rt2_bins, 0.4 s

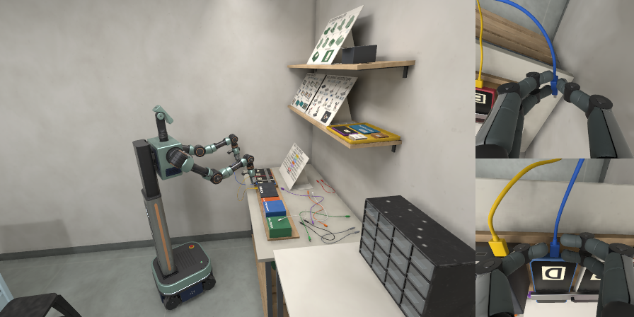R 666 -216 864, 14 -4 -99, 39 92 1, 15, tips 0 -17 129, 12 15 131, -12 16 131. L 707 108 964, 16 9 -98, 12 99 11, 3, tips 0 10 145, 12 -10 146, -12 -10 147. Base. Camera -334 -1764 1800, 46 82 -35, 86 -51 -8

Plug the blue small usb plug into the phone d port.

0 119 131 166 128 124 126 211 128 128 128 128 128 128 128 128 128 126 130 127 133 130 129 255 128 128 128 128 128 128 128 128 128 128 128 128
